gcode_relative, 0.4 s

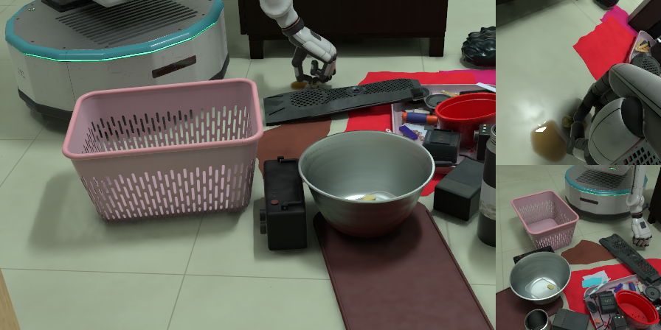R 405 407 13, -9 -11 -99, 60 79 -14, 0, tips 24 54 154, 27 72 156, 9 63 94, -14 59 84, -31 58 76. Camera 1921 -901 999, -70 48 -53, 60 79 -7

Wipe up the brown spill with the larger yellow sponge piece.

G91 G1 X-1.9 Y-5.0 Z-3.2
